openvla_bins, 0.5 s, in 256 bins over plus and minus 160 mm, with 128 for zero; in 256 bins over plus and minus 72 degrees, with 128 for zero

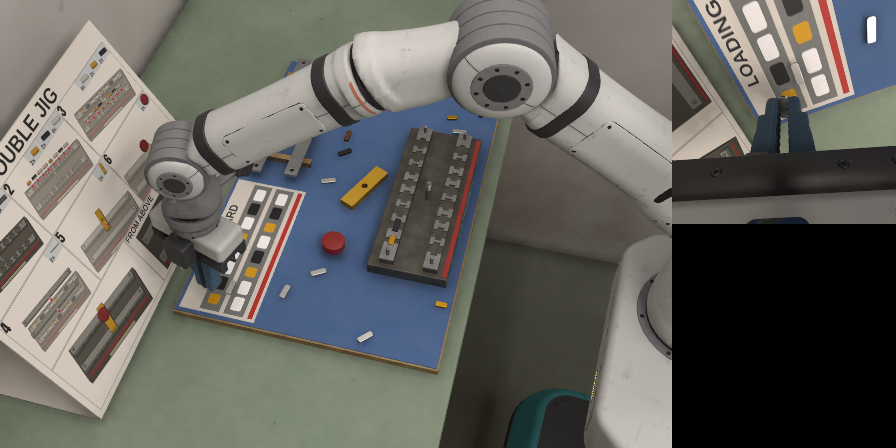R -167 70 1162, 2 63 78, 83 42 -36, 7. Camera 991, -3 -63 -77

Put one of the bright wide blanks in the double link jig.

198 96 140 128 121 119 0
